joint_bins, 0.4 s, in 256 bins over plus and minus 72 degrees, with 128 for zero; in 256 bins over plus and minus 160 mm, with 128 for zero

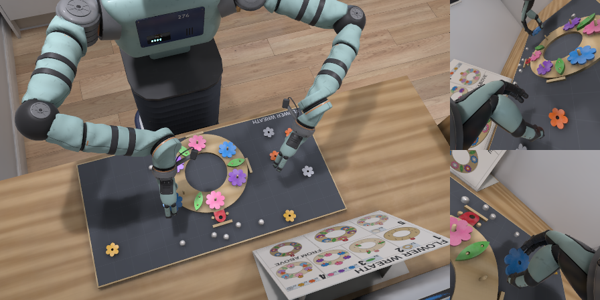R joints 97 49 -100 109 75 -86 136, 529 -124 81, 0 0 -100, 96 -29 0, 46, tips 13 8 104, 20 66 106, 6 66 105. L joints 50 75 -51 112 93 -54 15, 489 231 82, 0 0 -100, -69 73 0, 59, tips 12 -3 105, 20 -75 105, 5 -75 105. Torso joints 227. Base. Camera 848 -120 1128, -38 17 -91, 30 95 5

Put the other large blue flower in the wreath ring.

130 114 126 130 137 113 155 97 128 128 128 128 128 128 128 128 128 125 128 130 106 135 133 115 187 128 128 128 128 128 128 128 128 128 128 128 128 128
